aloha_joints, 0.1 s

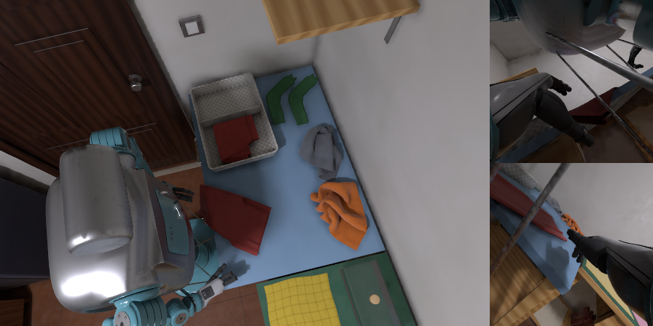R joints -56 13 -5 123 -38 -4 41, 197 -210 817, 37 6 -93, 91 16 37, 0, tips 64 96 80, 23 81 105, 5 85 111. L joints -8 30 -79 49 -140 -102 163, 146 173 791, 79 -55 -27, -22 15 -96, 96, tips 15 12 123, 21 -105 125, 4 -106 125. Torso joints 387. Base. Camera 358 -256 2044, 5 37 -93, 95 -32 -7
[-0.134, 0.525, -1.374, 0.856, -2.447, -1.787, 2.848, 1.00, 0.015, 0.012, 0.123, 0.021, -0.105, 0.125, 0.004, -0.106, 0.125, -0.976, 0.219, -0.093, 2.146, -0.661, -0.072, 0.711, 0.00, 0.064, 0.096, 0.080, 0.023, 0.081, 0.105, 0.005, 0.085, 0.111, 0.387, 0.000, 0.000, 0.000]

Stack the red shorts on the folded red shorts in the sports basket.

[-0.103, 0.439, -1.365, 0.699, -2.446, -1.888, 2.903, 1.00, 0.015, 0.012, 0.123, 0.021, -0.105, 0.125, 0.004, -0.106, 0.125, -0.975, 0.218, -0.093, 2.144, -0.661, -0.071, 0.711, 0.00, 0.064, 0.096, 0.080, 0.023, 0.081, 0.105, 0.004, 0.085, 0.111, 0.387, 0.000, 0.000, 0.000]
